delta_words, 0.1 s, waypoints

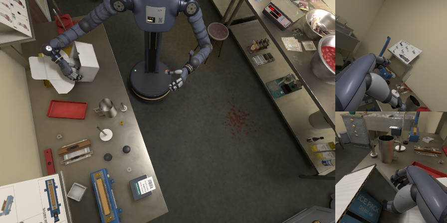R -487 1086 644, 57 81 14, 32 -7 -94, 40, tips 15 19 124, 21 74 126, 4 74 125, -12 75 122, -27 77 109. L 108 893 524, -96 17 -24, -18 29 94, 96, tips 15 12 123, 21 -106 124, 4 -106 125, -13 -107 122, -28 -104 102. Base. Camera 2062, 11 94 33, 99 -11 0

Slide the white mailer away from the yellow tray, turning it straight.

R right 0 tipaway 0 close 21t500510500i500487500m500489500r500489500l500490500 L right 0 B500500500
